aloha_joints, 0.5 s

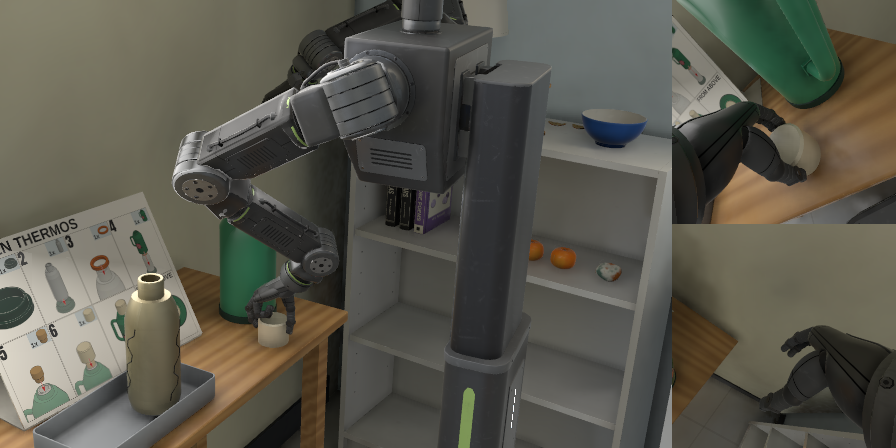R joints 134 70 -146 134 53 -62 83, 446 -283 343, -1 0 -100, 98 -17 -1, 68, tips 12 -1 105, 20 79 105, 5 80 105, -8 34 55, -18 33 50. L joints 65 0 -140 102 18 -81 141, 313 -9 35, 1 0 -100, -100 0 -1, 54, tips 13 -4 105, 20 -71 106, 5 -70 105, -8 -34 55, -18 -33 49. Torso joints 848. Base. Camera -392 1389 828, 36 -87 -35, -92 -40 4
[1.140, -0.008, -2.449, 1.788, 0.316, -1.415, 2.459, 0.67, 0.013, -0.004, 0.105, 0.020, -0.071, 0.106, 0.005, -0.070, 0.105, -0.008, -0.034, 0.055, -0.018, -0.033, 0.049, 2.347, 1.215, -2.541, 2.341, 0.923, -1.074, 1.451, 0.84, 0.012, -0.001, 0.105, 0.020, 0.079, 0.105, 0.005, 0.080, 0.105, -0.008, 0.034, 0.055, -0.018, 0.033, 0.050, 0.848, 0.000, 0.000, 0.000]

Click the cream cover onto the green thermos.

[1.410, -0.104, -2.480, 2.027, 0.510, -1.447, 2.608, 0.47, 0.015, -0.045, 0.095, 0.018, -0.047, 0.101, 0.005, -0.050, 0.100, -0.008, -0.034, 0.051, -0.017, -0.033, 0.046, 2.348, 1.216, -2.542, 2.341, 0.923, -1.074, 1.450, 0.84, 0.012, -0.001, 0.105, 0.020, 0.079, 0.105, 0.005, 0.080, 0.105, -0.008, 0.034, 0.056, -0.018, 0.033, 0.049, 0.848, 0.000, 0.000, 0.000]
